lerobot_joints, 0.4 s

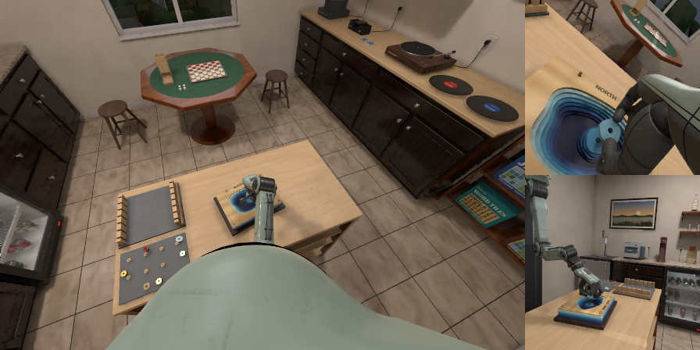R joints 11 9 89 18 -66 -31, 627 -27 82, 0 0 -100, 95 30 0, 16, tips 22 31 129, 23 80 131, 8 53 82, -13 50 72. Torso joints 783. Base. Camera 103 -11 954, 59 -9 -80, -15 -99 0
{"j1.pos": 10.7, "j2.pos": 8.9, "j3.pos": 89.1, "j4.pos": 18.0, "j5.pos": -65.5, "j6.pos": -30.8, "grip.pos": 14, "thumb_x.pos": 22.1, "thumb_y.pos": 31.3, "thumb_z.pos": 129.0, "index_x.pos": 23.4, "index_y.pos": 80.3, "index_z.pos": 130.8, "middle_x.pos": 8.0, "middle_y.pos": 52.9, "middle_z.pos": 81.7, "ring_x.pos": -13.4, "ring_y.pos": 49.5, "ring_z.pos": 72.0, "t1.pos": 783.2, "forward.pos": 0.0, "left.pos": 0.0, "turn_left.pos": 0.0}

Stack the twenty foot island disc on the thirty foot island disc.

{"j1.pos": 11.0, "j2.pos": 8.9, "j3.pos": 87.5, "j4.pos": 18.4, "j5.pos": -64.1, "j6.pos": -31.6, "grip.pos": 11, "thumb_x.pos": 22.4, "thumb_y.pos": 33.7, "thumb_z.pos": 127.5, "index_x.pos": 23.9, "index_y.pos": 77.2, "index_z.pos": 129.6, "middle_x.pos": 8.0, "middle_y.pos": 53.0, "middle_z.pos": 81.2, "ring_x.pos": -13.4, "ring_y.pos": 49.5, "ring_z.pos": 72.2, "t1.pos": 783.2, "forward.pos": 0.0, "left.pos": 0.0, "turn_left.pos": 0.0}
